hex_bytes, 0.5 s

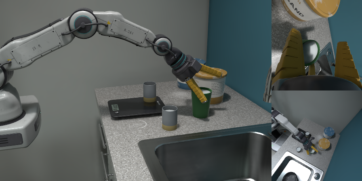R 251 376 1020, 70 71 8, 71 -70 8, 101. Camera 477, -1 34 94, 100 3 0

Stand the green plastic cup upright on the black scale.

7FE7FF8338078067FF51B
